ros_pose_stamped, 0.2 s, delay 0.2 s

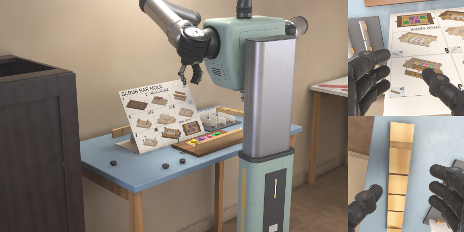R 518 -458 958, 0 1 -100, -50 86 1, 59, tips 0 -40 145, 23 38 146, 0 38 147, -23 37 147. L 478 -29 1110, -1 1 -100, 0 100 1, 40, tips 0 30 145, 23 -28 147, 0 -28 147, -23 -28 147. Base. Camera -1495 1323 1638, 81 -52 -28, -54 -84 -1
right_pose: {position: {x: 0.5183, y: -0.4582, z: 0.9576}, orientation: {x: -0.261, y: 0.965, z: 0.003, w: 0.000}}
right_gripper: {position: 0.0595}
right_thumb: {thumb_x: 0.0000, thumb_y: -0.0396, thumb_z: 0.1445}
right_index: {index_x: 0.0230, index_y: 0.0380, index_z: 0.1463}
right_middle: {middle_x: 0.0000, middle_y: 0.0376, middle_z: 0.1465}
right_ring: {ring_x: -0.0230, ring_y: 0.0375, ring_z: 0.1468}
left_pose: {position: {x: 0.4777, y: -0.0294, z: 1.1102}, orientation: {x: 0.001, y: -1.000, z: -0.003, w: 0.006}}
left_gripper: {position: 0.0404}
left_thumb: {thumb_x: 0.0000, thumb_y: 0.0297, thumb_z: 0.1450}
left_index: {index_x: 0.0230, index_y: -0.0280, index_z: 0.1468}
left_middle: {middle_x: 0.0000, middle_y: -0.0284, middle_z: 0.1470}
left_ring: {ring_x: -0.0230, ring_y: -0.0277, ring_z: 0.1470}
base: {forward: 0.0000, left: 0.0000, turn_left: 0.000}

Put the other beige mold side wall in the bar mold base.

right_pose: {position: {x: 0.5290, y: -0.4693, z: 0.9364}, orientation: {x: -0.173, y: 0.985, z: 0.002, w: 0.003}}
right_gripper: {position: 0.0603}
right_thumb: {thumb_x: 0.0000, thumb_y: -0.0400, thumb_z: 0.1445}
right_index: {index_x: 0.0230, index_y: 0.0375, index_z: 0.1463}
right_middle: {middle_x: 0.0000, middle_y: 0.0375, middle_z: 0.1465}
right_ring: {ring_x: -0.0230, ring_y: 0.0371, ring_z: 0.1468}
left_pose: {position: {x: 0.4776, y: -0.0294, z: 1.1103}, orientation: {x: 0.000, y: -1.000, z: -0.002, w: 0.004}}
left_thumb: {thumb_x: 0.0000, thumb_y: 0.0300, thumb_z: 0.1450}
left_index: {index_x: 0.0230, index_y: -0.0279, index_z: 0.1469}
left_middle: {middle_x: 0.0000, middle_y: -0.0283, middle_z: 0.1470}
left_ring: {ring_x: -0.0230, ring_y: -0.0276, ring_z: 0.1471}
